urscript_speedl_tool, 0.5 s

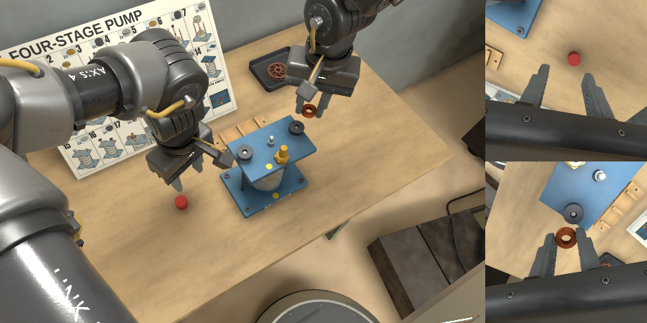R 139 515 406, 0 100 0, -97 0 23, 27. L -89 606 309, 0 100 0, -65 0 -76, 44. Camera 739, 2 87 49, 100 -3 0

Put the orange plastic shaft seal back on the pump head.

speedl(in_tool([0.101, 0.105, 0.018, 0.01, 0.00, -0.42]), a=5) # right
rq_move(217) # right
speedl(in_tool([-0.026, 0.034, 0.101, 0.00, 0.01, -1.77]), a=5) # left
rq_move(152) # left
